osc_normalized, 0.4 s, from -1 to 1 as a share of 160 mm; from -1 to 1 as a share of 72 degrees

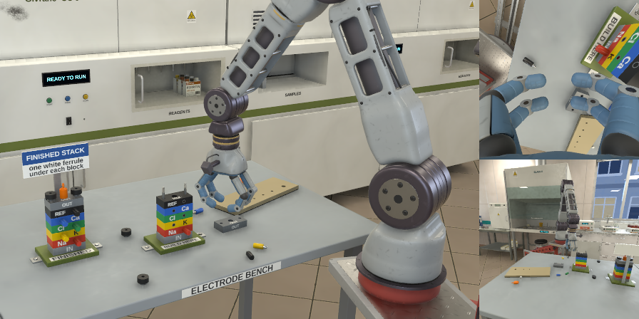R 565 -324 106, -3 -1 -100, 72 -69 -1, 31, tips 18 -24 131, 18 24 131, -18 24 131, -18 -23 131. Base. Camera 900 1036 699, -24 -91 -32, -97 25 3

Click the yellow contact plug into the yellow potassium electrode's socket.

[-0.141, 0.017, -0.147, 0.021, -0.001, 0.625, 0.50, 0.000, 0.000, 0.000, 0.000, 0.000, 0.000, 0.000, 0.000, 0.000, 0.000, 0.000, 0.000, 0.000, 0.000, 0.000]
